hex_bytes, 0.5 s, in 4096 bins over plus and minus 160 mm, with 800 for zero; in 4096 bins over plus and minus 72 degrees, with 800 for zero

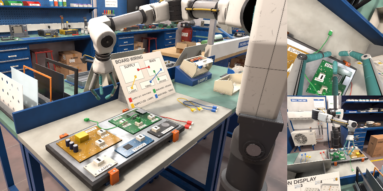R -176 373 928, -11 93 34, 68 -18 71, 26, tips 0 -20 200, 17 9 199, -17 10 200. Base. Camera 1377, 1 37 93, 100 -2 0

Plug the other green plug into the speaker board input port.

9306C7AAF869914621D9D800800800800800800800800800800800800
